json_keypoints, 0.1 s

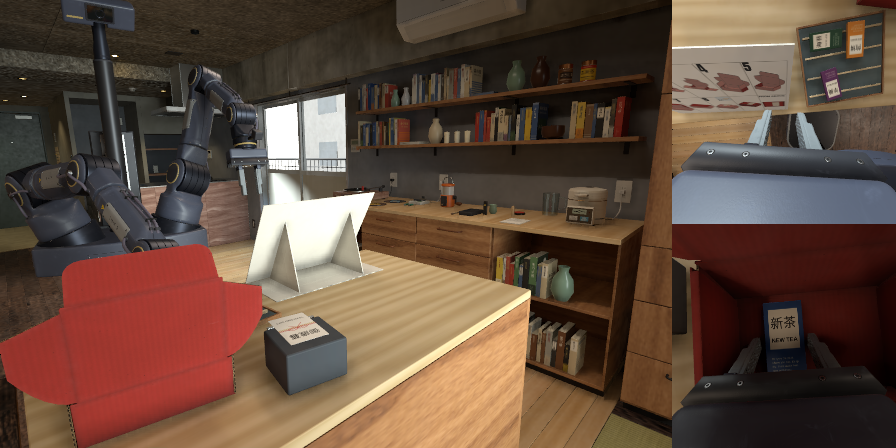R 732 32 818, 47 1 -88, 1 -100 0, 66. L 330 326 1097, 21 0 -98, 1 -100 0, 35. Base. Camera 1398 -37 1206, -84 51 -19, 52 85 -2
{"right": {"points": [675.6, 30.8, 924.3, 731.3, 74.5, 818.3, 732.3, -11.5, 818.2]}, "left": {"points": [305.2, 325.7, 1214.3, 330.3, 298.1, 1097.0, 330.0, 353.1, 1096.9]}, "base": [0.0, 0.0, 0.000]}

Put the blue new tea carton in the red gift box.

{"right": {"points": [675.3, 30.3, 944.1, 730.9, 74.2, 838.1, 731.9, -11.8, 837.9]}, "left": {"points": [305.4, 325.7, 1214.3, 330.5, 298.1, 1097.0, 330.2, 353.1, 1096.9]}, "base": [-0.1, 0.0, 0.000]}
